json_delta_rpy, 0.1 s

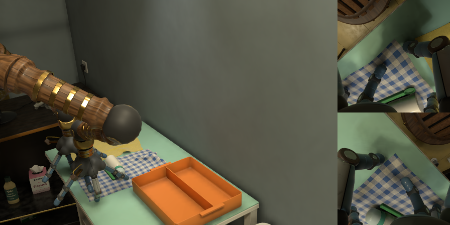R 371 -127 17, 0 0 -100, 2 100 0, 54, tips 0 -37 179, 146 0 158, 0 36 178, -146 0 158. L 371 86 18, 0 0 -100, -13 99 0, 54, tips 0 37 179, 145 0 159, 0 -36 178, -143 0 160. Base. Camera 31 -1411 900, 44 80 -40, 86 -51 -7

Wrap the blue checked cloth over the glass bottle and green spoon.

{"right": {"position": {"x": 0.2, "y": 0.4, "z": 0.7}, "grip": 0.17, "thumb": {"thumb_x": 0.0, "thumb_y": 6.1, "thumb_z": -2.0}, "middle": {"middle_x": 0.0, "middle_y": -8.1, "middle_z": -3.1}, "ring": {"ring_x": 2.3, "ring_y": 0.0, "ring_z": 0.3}}, "left": {"position": {"x": 0.2, "y": -0.2, "z": -0.3}, "grip": 0.25, "thumb": {"thumb_x": 0.0, "thumb_y": -4.1, "thumb_z": 0.7}, "index": {"index_x": -1.3, "index_y": 0.0, "index_z": 0.7}, "middle": {"middle_x": -0.1, "middle_y": 4.9, "middle_z": 0.7}}}
